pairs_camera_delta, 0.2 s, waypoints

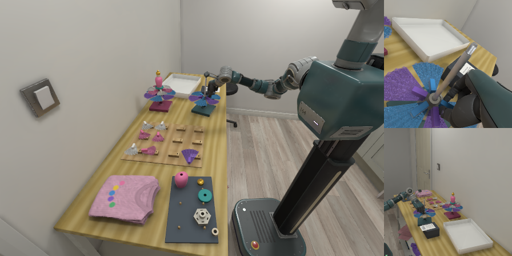R 112 -218 1161, -23 76 61, -15 -64 75, 0, tips 16 36 124, 16 60 126, 7 44 66, -10 41 59, -22 41 54. Base. Camera 634, 2 -80 -60

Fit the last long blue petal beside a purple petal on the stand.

position x=+0 y=+1 z=+1 rotation rx=-0.2 ry=+0.0 rz=+0.6 grip=+4 thumb thumb_x=+0 thumb_y=-4 thumb_z=+0 index index_x=+0 index_y=+3 index_z=-1 middle middle_x=+0 middle_y=+0 middle_z=-1 ring ring_x=+0 ring_y=+0 ring_z=-1 little little_x=+0 little_y=+0 little_z=+0 | base forward=+0 left=+0 turn_left=+0.0
